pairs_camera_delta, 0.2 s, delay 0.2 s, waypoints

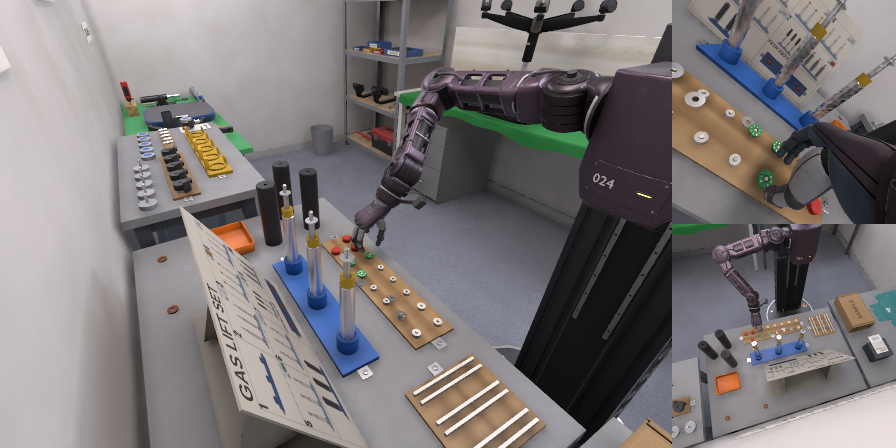R 85 52 864, 3 84 54, -92 24 -32, 35, tips 12 16 105, 20 63 105, 6 63 105, -9 34 55, -19 34 49. Base. Camera 561, -2 -84 -54

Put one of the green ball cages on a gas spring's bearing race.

position x=+1 y=+24 z=+16 rotation rx=+0.0 ry=-0.7 rz=-0.3 grip=-9 thumb thumb_x=+0 thumb_y=+6 thumb_z=+0 index index_x=+0 index_y=-5 index_z=+0 middle middle_x=+0 middle_y=-4 middle_z=+1 ring ring_x=+0 ring_y=+2 ring_z=-2 little little_x=+1 little_y=-1 little_z=+1 | base forward=+0 left=+0 turn_left=+0.0
